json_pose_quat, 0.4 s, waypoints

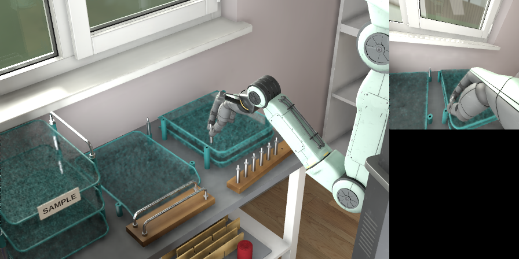R 496 249 151, 12 42 -90, 98 -18 4, 1, tips 19 43 148, 21 71 150, 8 54 76, -13 51 67. Base. Camera -743 680 1032, 79 -24 -56, -31 -95 -3
{"arm": {"position": [0.496, 0.249, 0.151], "rotation": [0.126, -0.744, -0.629, -0.185], "gripper": 0.001, "thumb": [0.019, 0.043, 0.148], "index": [0.021, 0.071, 0.150], "middle": [0.008, 0.054, 0.076], "ring": [-0.013, 0.051, 0.067]}, "base": [0.000, 0.000, 0.000]}

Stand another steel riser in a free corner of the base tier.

{"arm": {"position": [0.496, 0.311, 0.115], "rotation": [0.139, -0.758, -0.613, -0.174], "gripper": 0.000, "thumb": [0.021, 0.052, 0.145], "index": [0.022, 0.062, 0.147], "middle": [0.008, 0.053, 0.077], "ring": [-0.013, 0.050, 0.067]}}
